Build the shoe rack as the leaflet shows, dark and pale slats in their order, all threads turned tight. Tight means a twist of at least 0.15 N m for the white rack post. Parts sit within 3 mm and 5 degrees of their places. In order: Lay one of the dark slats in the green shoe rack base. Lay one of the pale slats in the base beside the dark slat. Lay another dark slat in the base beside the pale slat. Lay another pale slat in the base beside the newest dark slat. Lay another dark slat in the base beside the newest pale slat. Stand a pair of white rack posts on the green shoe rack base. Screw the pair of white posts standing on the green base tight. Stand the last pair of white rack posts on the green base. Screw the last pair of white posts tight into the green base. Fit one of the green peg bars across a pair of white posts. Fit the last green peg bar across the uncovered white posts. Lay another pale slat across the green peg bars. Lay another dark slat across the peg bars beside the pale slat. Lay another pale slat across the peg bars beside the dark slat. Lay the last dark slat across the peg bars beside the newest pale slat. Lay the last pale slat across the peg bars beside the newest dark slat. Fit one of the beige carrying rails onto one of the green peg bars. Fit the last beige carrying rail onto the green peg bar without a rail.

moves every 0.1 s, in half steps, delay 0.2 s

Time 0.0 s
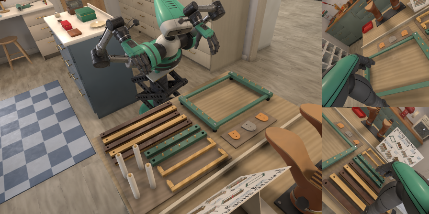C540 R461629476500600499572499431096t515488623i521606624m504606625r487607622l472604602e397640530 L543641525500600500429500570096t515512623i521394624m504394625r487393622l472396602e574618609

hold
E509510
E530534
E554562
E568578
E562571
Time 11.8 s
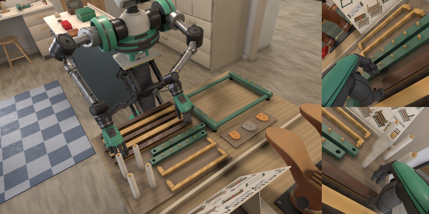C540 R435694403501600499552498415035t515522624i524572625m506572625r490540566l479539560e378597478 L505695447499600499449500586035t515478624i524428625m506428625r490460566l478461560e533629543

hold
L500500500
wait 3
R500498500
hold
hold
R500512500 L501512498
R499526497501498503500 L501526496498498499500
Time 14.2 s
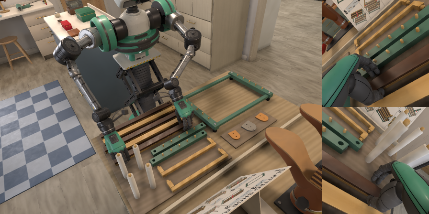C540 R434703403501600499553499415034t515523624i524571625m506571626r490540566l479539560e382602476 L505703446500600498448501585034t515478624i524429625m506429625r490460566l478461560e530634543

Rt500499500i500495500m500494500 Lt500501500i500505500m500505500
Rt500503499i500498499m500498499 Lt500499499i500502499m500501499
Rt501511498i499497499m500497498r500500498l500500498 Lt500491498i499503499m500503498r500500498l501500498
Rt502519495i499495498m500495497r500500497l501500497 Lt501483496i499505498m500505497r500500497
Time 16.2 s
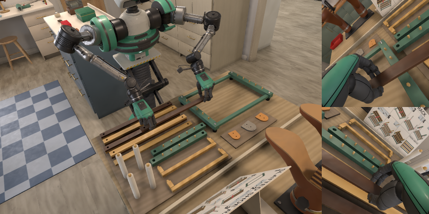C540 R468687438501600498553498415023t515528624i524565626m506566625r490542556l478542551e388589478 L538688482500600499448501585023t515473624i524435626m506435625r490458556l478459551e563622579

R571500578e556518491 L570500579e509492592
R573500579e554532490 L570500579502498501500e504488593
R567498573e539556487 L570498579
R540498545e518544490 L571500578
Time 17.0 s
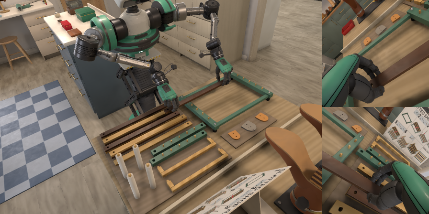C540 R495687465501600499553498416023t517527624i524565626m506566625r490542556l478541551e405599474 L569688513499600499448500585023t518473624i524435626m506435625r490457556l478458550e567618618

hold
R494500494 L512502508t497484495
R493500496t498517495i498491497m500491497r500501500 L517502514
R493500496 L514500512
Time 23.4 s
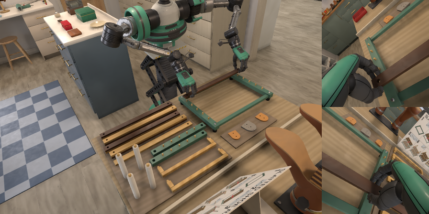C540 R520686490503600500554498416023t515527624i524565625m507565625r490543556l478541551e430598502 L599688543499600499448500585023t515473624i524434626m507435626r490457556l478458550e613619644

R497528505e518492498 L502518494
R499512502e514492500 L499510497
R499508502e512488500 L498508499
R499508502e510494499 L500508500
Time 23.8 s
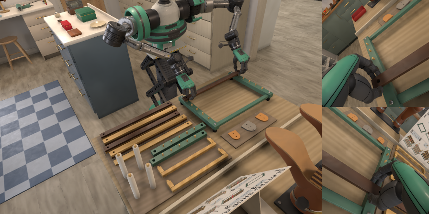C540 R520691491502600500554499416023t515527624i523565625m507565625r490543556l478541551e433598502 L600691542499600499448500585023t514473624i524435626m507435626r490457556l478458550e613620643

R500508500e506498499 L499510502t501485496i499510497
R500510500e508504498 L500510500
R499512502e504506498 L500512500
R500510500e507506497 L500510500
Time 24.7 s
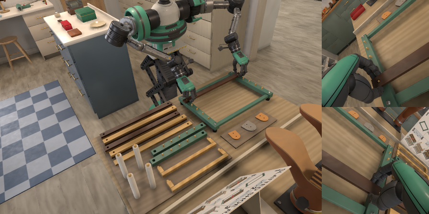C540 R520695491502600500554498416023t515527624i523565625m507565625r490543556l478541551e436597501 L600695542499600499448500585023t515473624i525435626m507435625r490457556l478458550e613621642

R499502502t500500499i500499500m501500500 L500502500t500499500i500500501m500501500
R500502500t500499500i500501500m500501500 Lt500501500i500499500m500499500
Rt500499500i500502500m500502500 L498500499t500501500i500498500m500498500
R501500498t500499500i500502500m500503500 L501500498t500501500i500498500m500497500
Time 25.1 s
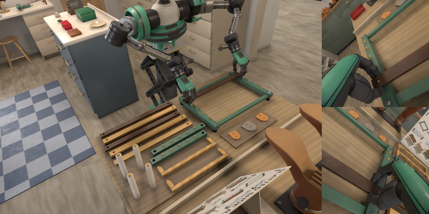C540 R520695491503600500554498416025t515526624i524566626m507566625r490543556l478541551e436597501 L600695541499600499448500585025t515474624i524434626m507434626r490457556l478458550e613621641

R501496498t500498500i500503500m500504500 L501496498t500502500i500497500m500497500
R500488500t500495500i500505500m500507501r500498503l500499503 L500488500t500505500i500493499m500495500r500502504l500501503
R497478501t500496500m500504500r500497504 L497476501t500504500i499495499r500501503
R492462495t500498500r500500505l501498506 L492460497t500501500r500502507l501502506
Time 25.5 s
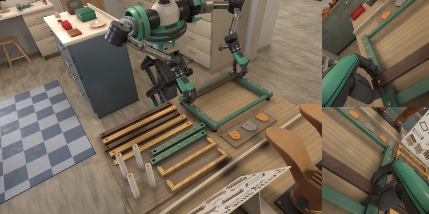C540 R520695491502600500554499416030t515524624i524569626m506569625r490543556l478541551e437597501 L600695541499600499448500585030t515476624i525431626m507431626r490457556l478458550e613621641

R485448486r500499504 L484448487r500501504l501501503
R471444471r500500502l500500503 L471444471r500500504
R458446458r500500502l500500502 L458446458r500500502l500500502
R448448447r500500502 L448448447r500500502
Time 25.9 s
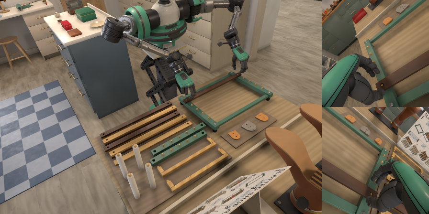C540 R517686489503600500554498416037t515521624i524572626m506572625r490541562l479539557e432593503 L597686540499600499448500585036t515479624i524427625m507428626r490459562l478460556e613620641

R445452445l501500502 L444452442i500501500r500500502e504488424
R451464451r500500502 L450462448r500500502l500500502
R460476459 L459476461r500501501
R475492476 L475492476r500501501l501500501
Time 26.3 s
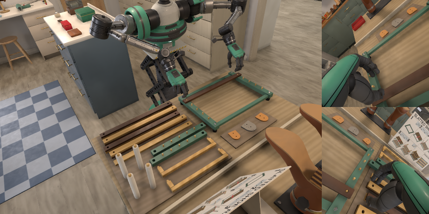C540 R506675478503600500554498416037t515521624i524572626m506572625r490541564l479539559e417590510 L586675529499600499448500585036t515478624i524428625m507428626r490459565l478460558e614618628

R488502490 L489502488
R496504495r500499501
hold
hold
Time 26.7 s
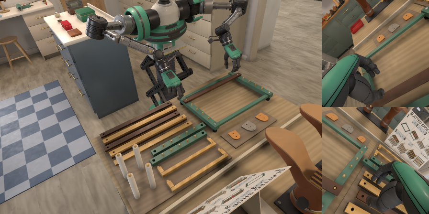C540 R501674474502600500554498416037t515521624i524572626m506572625r490541565l479539560e411591513 L581673524499600500448500585036t515478624i524428625m507428626r490460566l479461559e613618620

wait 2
R495498497 L500500500
R489494488497502501500
R478492479497506501500
R469488470496508502500e482494512
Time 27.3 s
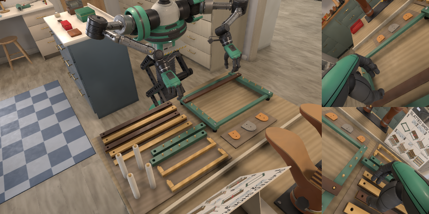C540 R501674473502600500554498416037t515521624i524572626m506572625r490540566l479539560e410591513 L581673524499600499448500585036t515478624i524428625m507428626r490460566l479460559e613618620

R461486465495508504500e481494514
R452484459493510503500e476496518
R446482455493512503500e472498520
R438480452493514503500e471502522
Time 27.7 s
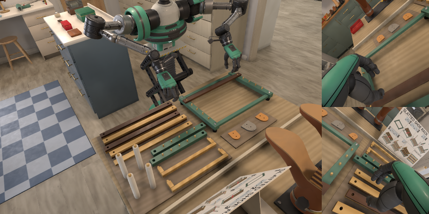C540 R494672467501600497550497413037t515521624i524572626m506572625r490540566l479539560e407591515 L581674524499600499448500585036t515478624i524428625m507428626r490460566l479460559e613618619

R433480452494514501500e466504526
R430484454496514502500e466508526
R429486456496514502500e468514524
R430490461497514501500e466518526
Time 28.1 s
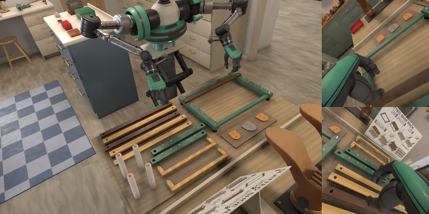C540 R481668457499600492541493409037t515521624i524572626m506572625r490540566l479539560e400591521 L581674524499600499448500585036t515478624i524428625m507428626r490460566l479460559e613618620

R432494465498514499500e470522524
R438502471501512498500e472530520
R446506477504510498500e474534519
R455512480504508498500e480538513
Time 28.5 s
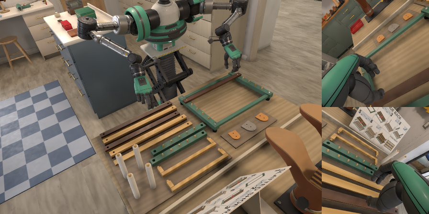C540 R465666449498600491531492405037t515521624i524572626m506572625r490540566l479539560e393595526 L581674524499600499448500585036t515478624i524428625m507428626r490460566l479460559e613618619

R467518485505504496500e485542509
R480520487505500496500e491542503
R492522490505498496500e497542498
R503524492505496496500e498542496
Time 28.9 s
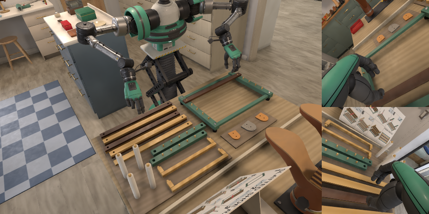C540 R455668445501600494526494404037t515521624i524572626m506572625r490540566l479539560e388603529 L581674524499600499448500585036t515478624i524428625m507428626r490460566l479460559e613618620

R514522493505492496500e504540493
R523518494504490498500
R529516495503490499500
R533514493501488498500e515524481
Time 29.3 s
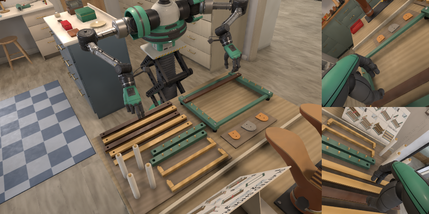C540 R456673443504600498529497404037t515521624i524572626m506572625r490540566l479539560e388612528 L581674524499600499448500585036t515478624i524428625m507428626r490460566l479460559e613618619

R538510494501486498500e519514479
R540502493500484500500e523512476
R538502496499486502500e520510480
R532500495498488503500e519506481
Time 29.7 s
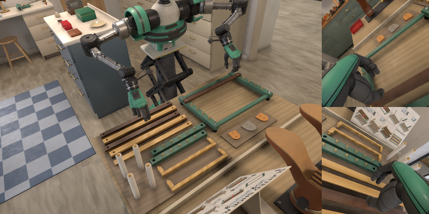C540 R462677441505600500538498407037t515521624i524572626m506572625r490540566l479539560e391618525 L581673524499600499448500585036t515478624i524428625m507428626r490460566l479460559e613618619

R529498495498488503500e519504481
R527496496499490502500e518504483
R522494495499492502500e512500489
R517496497498494503500e512496489
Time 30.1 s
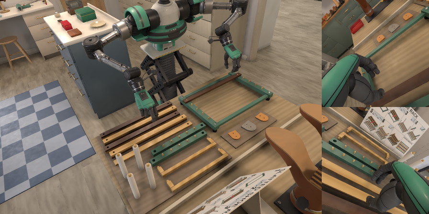C540 R470677440503600500547499412037t515521624i524572626m506572625r490540566l479539560e396620520 L581674524499600499448500585036t515478624i524428625m507428626r490460566l479460559e613618619

R511496498499494502500
R507496500
hold
R502500501499500502500
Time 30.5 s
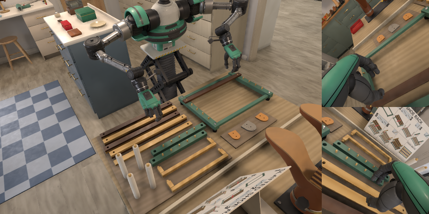C540 R474676439501600499552499414037t515521624i524572626m506572625r490540566l479539560e398620518 L581673524499600499448500585036t515478624i524428625m507428626r490460566l479460559e613618619

hold
hold
L498500499
R498504499 L490502489
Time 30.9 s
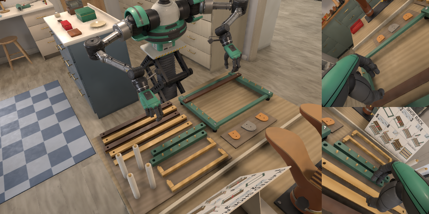C540 R474676439501600499552499415037t515521624i524572626m506572625r490540566l479539560e399620518 L581674524499600499448500585036t515478624i524428625m507428626r490460566l479460559e613618619

R498510499 L480508475
R500520500 L463514454
R500528500 L451518437e479508419
R499532497 L441522426e469510408
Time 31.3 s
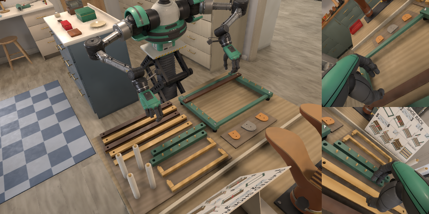C540 R474677439501600499552499415037t515521624i524572626m506572625r490540566l479539560e399620518 L579674522499600499448500585036t515478624i524428625m507428626r490460566l479460559e613619616

R498534499 L438524424498500499500e462514408
R500534500 L435524424e454518410
R500534500 L436522422498502499500e448518416
R500532500 L436522422e441516419
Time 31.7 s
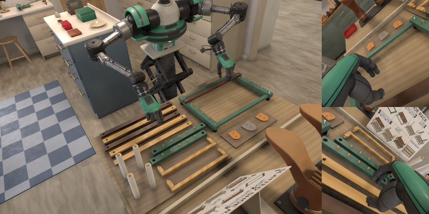C540 R474684439501600499552499415037t515521624i524572626m506572625r490540566l479539560e399622517 L566679507499600500448500585036t515478624i524428625m507428626r490460566l479460559e606621597

R499530502 L439524425e437516425
R500526500 L446526433498500499500e438518438
R500522500 L455528444e443516451
R502516501 L471524464
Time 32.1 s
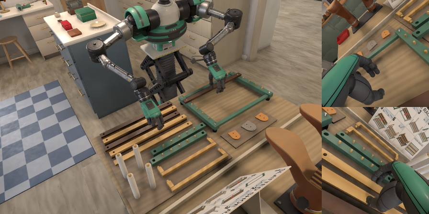C540 R474691439501600499552499415037t515521624i524572626m506572625r490540566l479539560e400624517 L552684490499600500448500586036t515478624i524428625m507428626r490460566l479460559e593625580

R500508500 L487518484
L498510496
hold
hold
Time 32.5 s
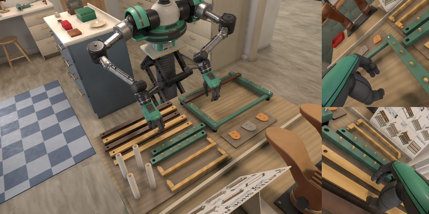C540 R474695439501600499552499415037t515521624i524572626m506572625r490540566l479539560e401625516 L545689482499600499448500586036t515478624i524428625m507428626r490460566l479460559e584628573

L500500500
hold
B500495500
B499486500
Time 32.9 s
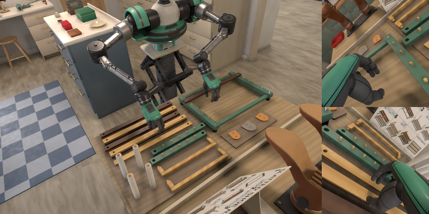C540 R474695439501600499552499415037t515521624i524572626m506572625r490540566l479539560e401625516 L545690482499600499448500586036t515478624i524428625m507428626r490460566l479460559e584628573

B498475500
B498466500
B498459500
B498454500
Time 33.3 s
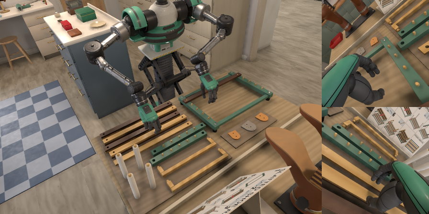C540 R468694435500600499552499415037t515521624i524572626m506572625r490540566l479539560e396625514 L539690479499600499448500586036t515478624i524428625m507428626r490460566l479460559e579628570

B497451501
B497450501
B497450500
B498453500
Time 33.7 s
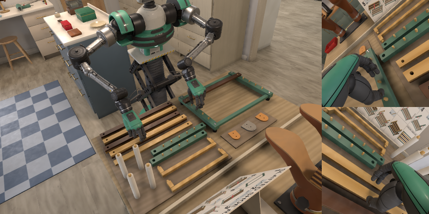C540 R450695425501600499552499415037t515521624i524572626m506572625r490540566l479539560e379625504 L521690469499600499448500586036t515478624i524428625m507428626r490460566l479460559e562628561

B498458500
B498465500
B498473500
B499483500
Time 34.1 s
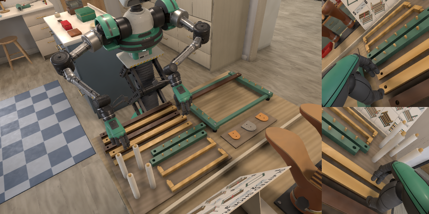C540 R432695415501600499552499415037t515521624i524572626m506572625r490540566l479539560e361625494 L503690459500600499448500586036t515478624i524428625m507428626r490460566l479460559e544628551

B500492500
hold
hold
hold
